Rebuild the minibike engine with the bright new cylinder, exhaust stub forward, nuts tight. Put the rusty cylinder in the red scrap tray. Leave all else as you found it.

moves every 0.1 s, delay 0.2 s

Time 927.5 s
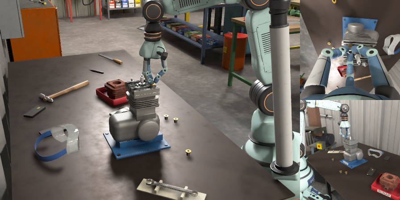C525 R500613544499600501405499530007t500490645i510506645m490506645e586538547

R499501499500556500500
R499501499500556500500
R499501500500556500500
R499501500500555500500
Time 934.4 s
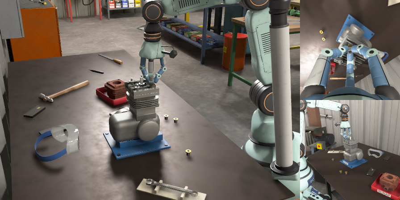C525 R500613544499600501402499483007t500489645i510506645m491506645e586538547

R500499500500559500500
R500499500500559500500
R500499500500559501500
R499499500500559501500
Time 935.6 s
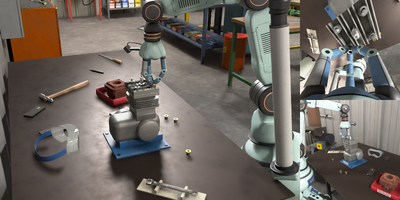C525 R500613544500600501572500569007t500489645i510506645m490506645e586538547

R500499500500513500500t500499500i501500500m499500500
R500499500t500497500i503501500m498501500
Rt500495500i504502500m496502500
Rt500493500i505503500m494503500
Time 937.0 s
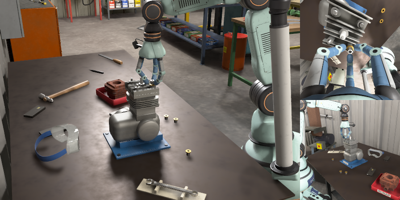C525 R500613544499600500596500527024t500480647i517510646m483510646e586538547

R500498500500441500500
R500499500500441500500
R500499500500440500500
R500499500500441500500
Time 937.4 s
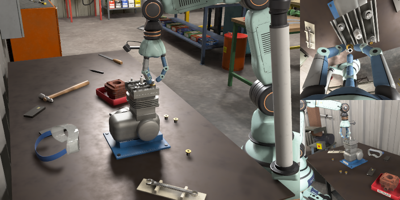C525 R500612544499600501541500591024t500480647i517510646m483510646e586538547

R500500500500441500500i501500500
R500501500500441500500
R500500500500440500500
R500500500500441500500
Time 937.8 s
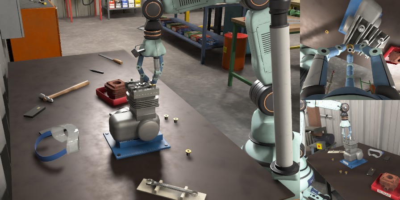C525 R500611544499600501446499584024t500480647i517510646m483510646e586538547

R500500500500442500500
R500500500500441500500
R500500500500442500500
R500500500500441500500
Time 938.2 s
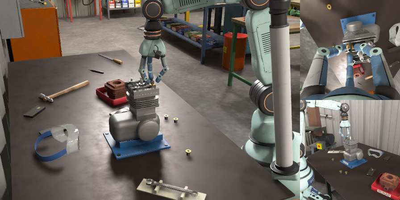C525 R500611544499600501401499511025t500480647i518510647m483510646e586538547

R500500500500442500500
R500500500501442500500
R500500500501441500500m499502501
R499500500500440500500
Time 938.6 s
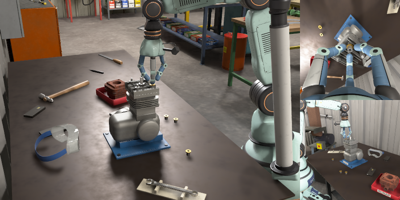C525 R500611544499600501428500431024t500480647i518510647m483509646e586538547

R500500500500441500500
R500501500500440500500
R500502500500441500500
R500504500500442500500
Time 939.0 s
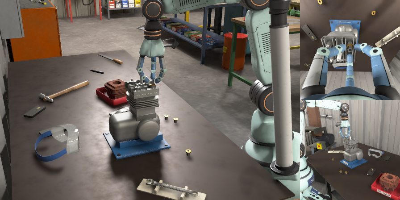C525 R500611544499600500510500400025t500480647i518510647m482510647e586538547

R500505500501445500500t500506500i496498500m504498500
R500503500501465500500
R500501500500488500500i496498500m505497500
R500500500500498500500t500504500i496498500m505497500
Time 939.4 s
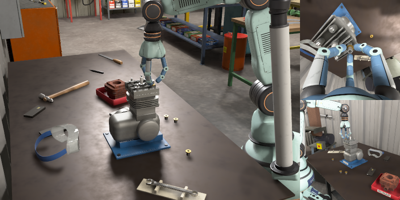C525 R500613544499600501573501432019t500484647i516509647m484509647e586538547

Rt500501500m502499500
R500500500t500507497i493496496m507496496
Rt500513493i486492491m514492491
Rt500516491i482490488m518490488
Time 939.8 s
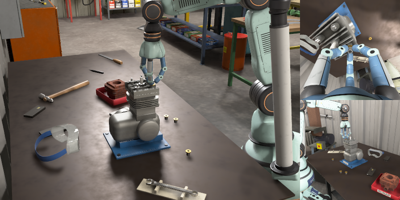C525 R500613544499600501575501434011t500487647i512507646m488507646e586538547

Rt500517491i481489487m520489487
Rt500518489i478487485m522487484
Rt500519489i478487484m522487484
hold
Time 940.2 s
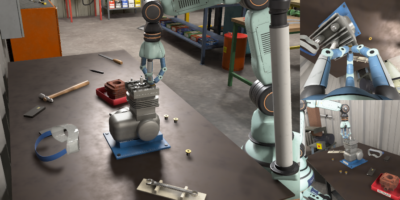C525 R500613544499600501575501433007t500489646i510506645m490506645e586538547

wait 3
Rt500518489i479487485
hold
hold
R501498499500524500500
R501499499500549500500
R501499500500558500500
R501498500500559500500
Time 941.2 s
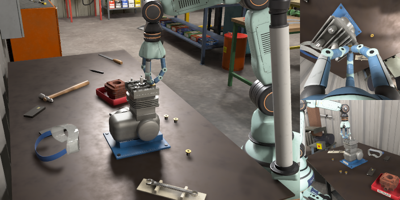C525 R500613544499600501547501412007t500489646i511505645m491506645e586538547

R501499500500559500500i478489485m520487485
R501499499499560500500
R500498499499559500500
R500499499500559500500
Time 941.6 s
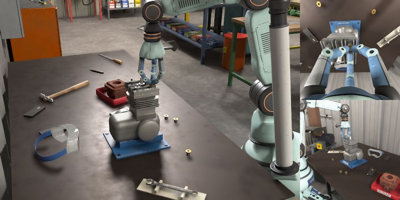C525 R500613544500600501472501404007t500489646i511505645m490506645e586538547

R500499499500559500500
R500498499500558500500
R500499499500559500500
R500499499500560501500
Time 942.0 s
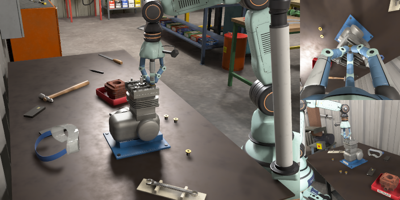C525 R500613544500600501408500461007t500489646i511506645m490506645e586538547

R500498500500560501500
R500499500500559500500
R499499500500560500500
R500498500500560500500
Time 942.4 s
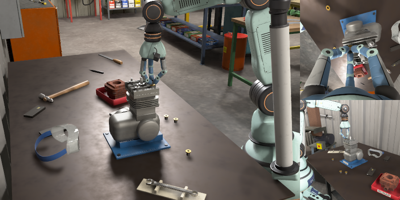C525 R500613544499600501412499547007t500489646i511506645m490506645e586538547

R500498500500559501500
R500499500500559501500
R500499500500560500500i479490486m519486486
R500498500500560500500
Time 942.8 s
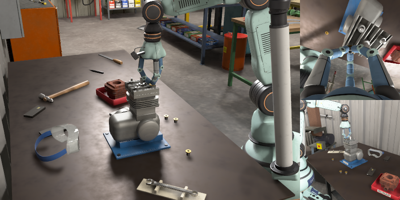C525 R500613544499600501492499600007t500489646i511506645m491506645e586538547

R500498500500558500500
R500499500500558500500
R500499500500558500500
R500499500500556500500t500513493i484492490m515489490
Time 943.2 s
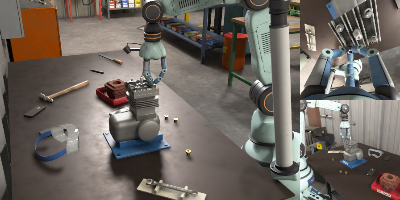C525 R500613544500600501564500577007t500489646i510506645m490506645e586538547

R501498500500534500500t500505498i494497497m505496497
Rt500499500i501501500m499500500
R500499500500502500500t500497500i502503500m497501500
Rt500495500i503504500m495502500
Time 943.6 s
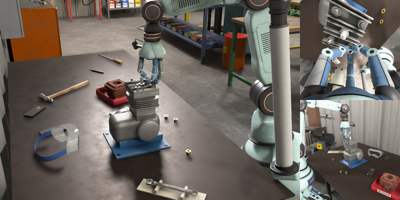C525 R500613544500600500597500523009t500488646i512505645m491507645e586538547

Rt500493500i505505500m493502500
Rt500494500i504503501m494502501
hold
hold
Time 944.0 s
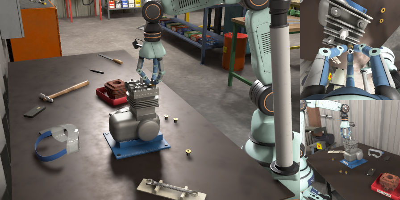C525 R500613544500600500597500523022t500481646i517510646m484509646e586538547

hold
hold
hold
R500501501
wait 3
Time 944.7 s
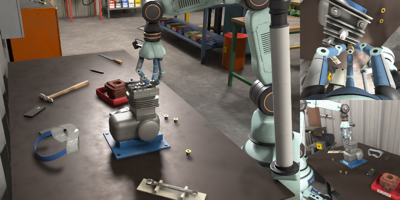C525 R500613544500600500597500523025t500480646i517510646m482510646e586538547

R500498500500478500500
R500495500500455500500
R500495500500446500500
R500497500500447500500
R500499500500446500500
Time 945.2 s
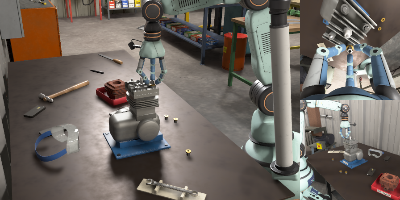C525 R500612544500600501584500554025t500480646i517510646m482510646e586538547

R500500500500447500500
R500500500500447500500
R500500500500446500500
R500500499500447500500
